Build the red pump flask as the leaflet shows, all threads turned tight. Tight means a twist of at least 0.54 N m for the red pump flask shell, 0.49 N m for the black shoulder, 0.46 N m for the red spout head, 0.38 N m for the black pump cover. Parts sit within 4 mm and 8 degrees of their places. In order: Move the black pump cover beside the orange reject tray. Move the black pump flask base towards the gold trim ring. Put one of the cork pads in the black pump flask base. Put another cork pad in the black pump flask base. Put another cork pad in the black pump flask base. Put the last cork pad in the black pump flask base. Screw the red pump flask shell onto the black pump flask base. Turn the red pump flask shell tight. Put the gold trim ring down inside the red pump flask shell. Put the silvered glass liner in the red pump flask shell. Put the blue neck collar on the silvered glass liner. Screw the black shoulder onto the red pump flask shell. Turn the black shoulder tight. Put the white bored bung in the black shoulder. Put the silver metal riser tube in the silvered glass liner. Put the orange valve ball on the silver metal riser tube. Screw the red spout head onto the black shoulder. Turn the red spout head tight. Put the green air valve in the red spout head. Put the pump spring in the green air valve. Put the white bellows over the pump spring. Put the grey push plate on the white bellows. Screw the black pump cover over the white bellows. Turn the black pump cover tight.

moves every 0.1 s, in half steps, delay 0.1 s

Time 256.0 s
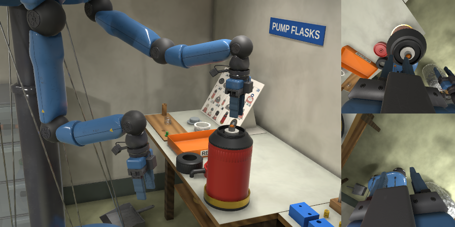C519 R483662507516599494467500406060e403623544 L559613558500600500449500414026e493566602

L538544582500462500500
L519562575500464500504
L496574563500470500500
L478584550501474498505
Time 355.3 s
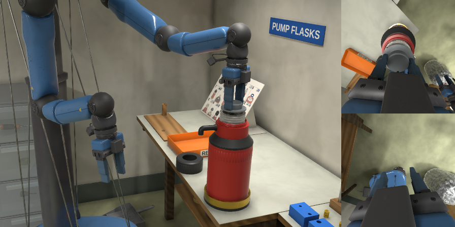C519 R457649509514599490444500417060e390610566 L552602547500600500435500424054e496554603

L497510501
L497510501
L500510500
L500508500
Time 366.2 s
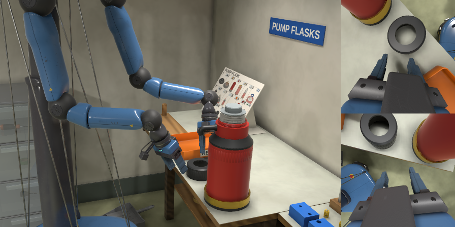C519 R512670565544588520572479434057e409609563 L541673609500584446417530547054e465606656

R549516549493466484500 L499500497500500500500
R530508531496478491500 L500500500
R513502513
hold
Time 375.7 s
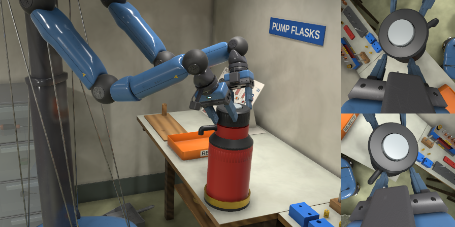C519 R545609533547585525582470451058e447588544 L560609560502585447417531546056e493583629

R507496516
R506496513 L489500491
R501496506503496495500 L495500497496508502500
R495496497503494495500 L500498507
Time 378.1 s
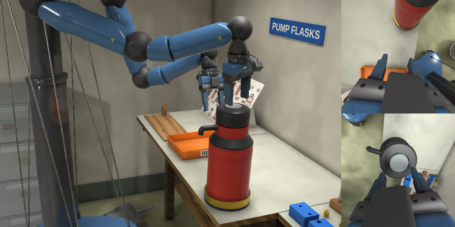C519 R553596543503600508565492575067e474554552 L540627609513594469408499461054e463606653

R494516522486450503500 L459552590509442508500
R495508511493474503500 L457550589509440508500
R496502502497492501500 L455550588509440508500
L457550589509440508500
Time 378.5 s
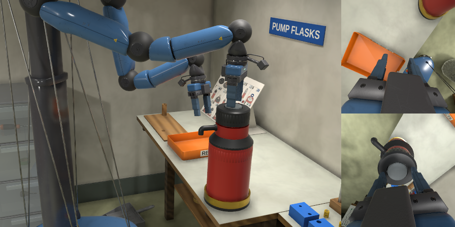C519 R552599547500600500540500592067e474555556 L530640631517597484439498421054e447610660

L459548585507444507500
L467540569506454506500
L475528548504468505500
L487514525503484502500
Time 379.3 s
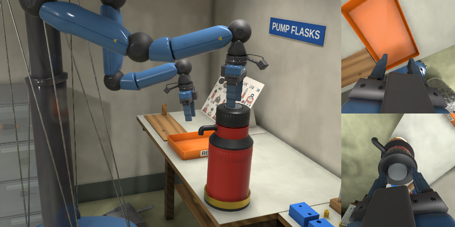C519 R552599547500600500540500592067e474555556 L522649647516599495472500404054e435610663

R500518500
R500530500
R498528499
R499522497500508500500
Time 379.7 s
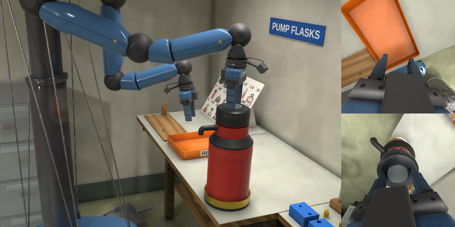C519 R552602547500600500540500592067e474556555 L522649647516599495472500404054e436610662

R501522498502540501500
R501522498501570503500
R501522498502584501500
R498522499502586501500
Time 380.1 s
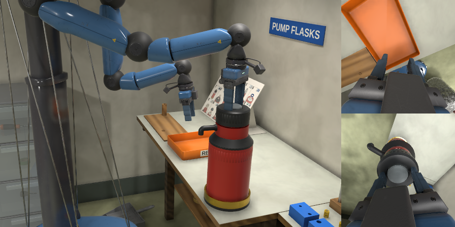C519 R552602547500600500569500573067e474555555 L521649647516599495472500404054e436610663

R500522500502586501500
R500522500502586501500
R498522499502586501500
R498522499500586500500
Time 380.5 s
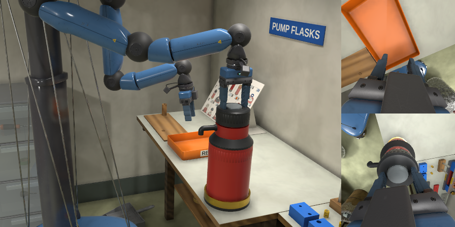C519 R552602547500600500599500517067e474555555 L521649647516599495472500404054e436610662

R498522499502586501500
R500522500502586501500
R500522500500586500500
R497522501500588500500
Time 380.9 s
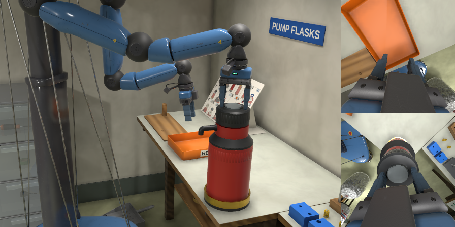C519 R552602546500600500585500448067e474555555 L521649647516599495472500404054e436610662

R500522500500588500500
R500522500500586500500
R499522502500586500500
R499522502500586500500
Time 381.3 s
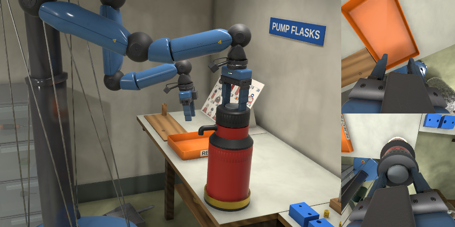C519 R552602546500600500544500410067e474556555 L521649647516599495472500404054e436610662

R499522502500586500500
R499522502500586500500
R499522502500586500500
R499522502500586500500
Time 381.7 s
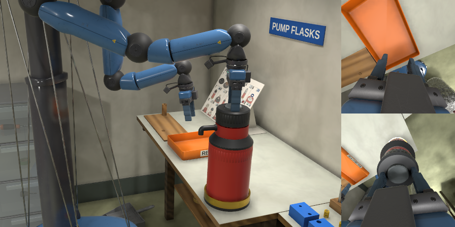C519 R552602546501600500473500404067e474556555 L521649647516599495472500404054e436610662

R499522502500586500500
R501522503502586501500
R501522503502586501500
R502522501500586500500
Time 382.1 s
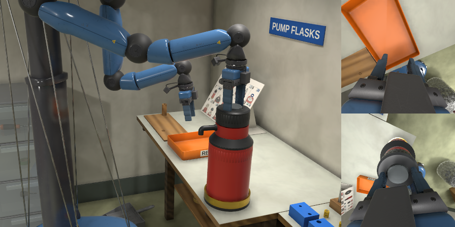C519 R552603546500600500421500439067e474556555 L521649647517599495472500404054e436610663

R502522501500586500500
R502522501500586500500
R502522501500586500500
R502522501500586500500
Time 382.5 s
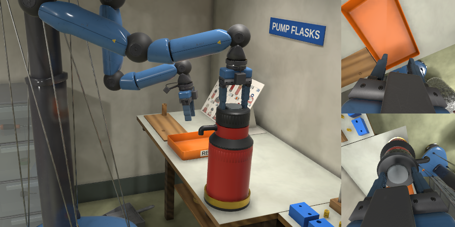C519 R552603546500600499400500498067e474556556 L521649647517599495472500404054e436610662

R502522501500586500500
R502522501500586500500
R502522501500586500500
R503522499500586500500
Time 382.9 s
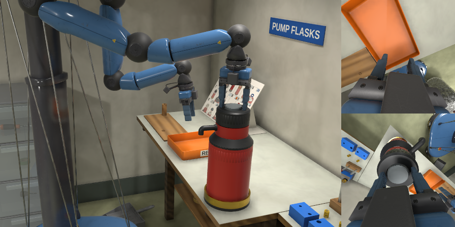C519 R552603547500600500414500552067e474556555 L521649647517599495472500404054e436610663

R503522499500586500500
R503522499500586500500
R503522499499578502500
R501520498499548502500
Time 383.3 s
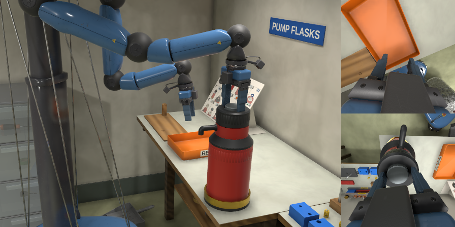C519 R552603547500600500468500595067e474555555 L521649647517599495472500404054e436610663

R501520498500518500500
hold
hold
R501508498
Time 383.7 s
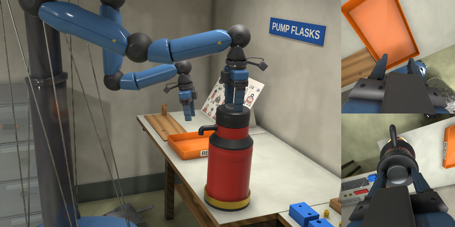C519 R552603547500600500475500597067e474556555 L521649647516599495472500404054e436610663

R501498498499494502500
R503496499500460500500
R500496500500426500500
R497498501500410500500
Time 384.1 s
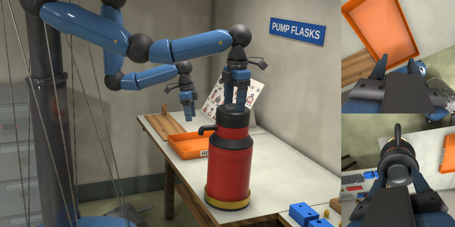C519 R552603546499600500448500586067e474556556 L522649647516599495472500404054e436611662

R497496501500406500500
R500498500500406500500
R500500500500406500500
R500500500500406500500
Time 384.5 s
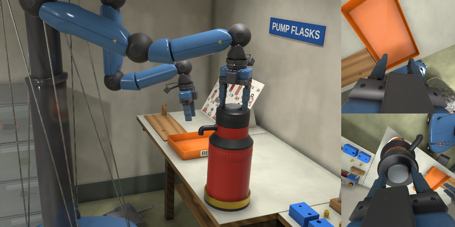C519 R552602547500600499403500522067e474556556 L522649647516599495472500404054e436610663

R500500500500406500500
R500500500500406500500
R500500500500408500500
R500500500500408500500
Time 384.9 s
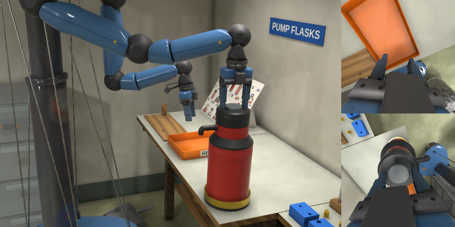C519 R552602546500600499408500462067e474556556 L522649647516599495472500404054e436610662

R500500500500406500500
R500500500500406500500
R498500499500406500500
R498500499500406500500
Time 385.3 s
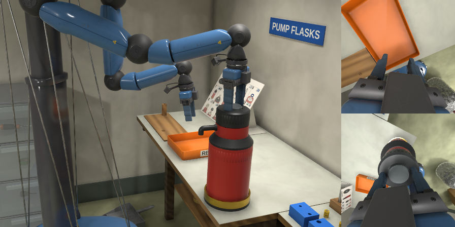C519 R552602546501600500463500407067e473557556 L522649647516599495472500404054e436610662

R499500502500414500500
R499498502500446500500
hold
R500500500
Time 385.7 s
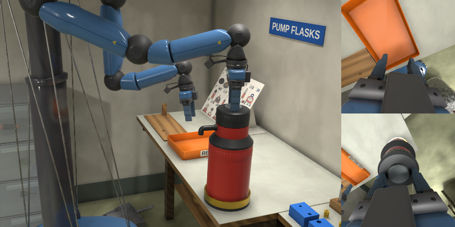C519 R552602547501600500495500400067e473557556 L522649647516599495472500404054e436610662

R500500500499500502500
R500500500
R500500500500500500500
hold
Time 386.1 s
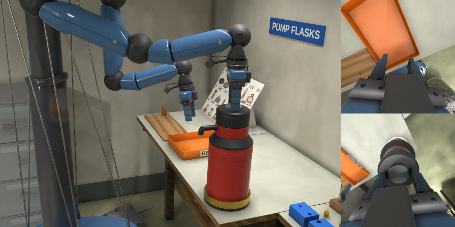C519 R552602547500600500496500400067e474556556 L522649647516599495472500404054e436610662

R500508500
R500516500500506500500
R500520500500536500500
R501526498500568500500
R501530498500582500500
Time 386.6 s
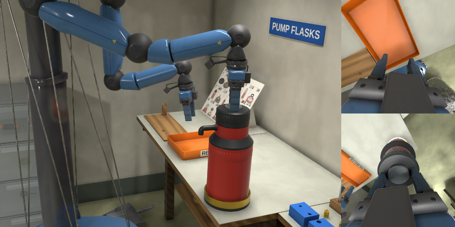C519 R552603546501600500478500403067e474556555 L521649647517599495472500404054e436610662

R500534500501586503500
R500538500501586503500
R500538500502586501500
R500540500500586500500
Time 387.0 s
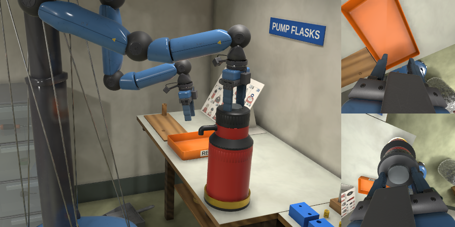C519 R552603546501600499424500435067e474555555 L521649647517598495472500404054e435610662

R500540500500576500500
R500542500502558501500
R500542500502546501500
R500542500500540500500
